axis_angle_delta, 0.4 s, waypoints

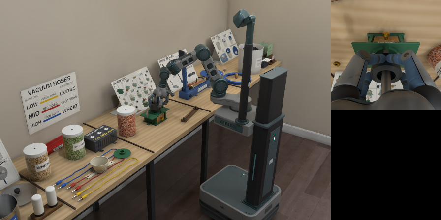R 503 372 136, 20 3 -98, 60 79 15, 60, tips 0 -13 155, 14 0 156, 0 66 157, -65 0 157. Base. Camera -1193 2016 1280, 63 -63 -45, -71 -70 -1

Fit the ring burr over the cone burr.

position: 0.0 -0.1 -1.1; rotation: 0.31 -0.95 0.04 0.6; gripper: 4.5; thumb: -0.1 1.3 -0.7; index: -2.1 0.5 -1.2; middle: -0.4 -4.3 -1.0; ring: 4.4 0.5 -1.1
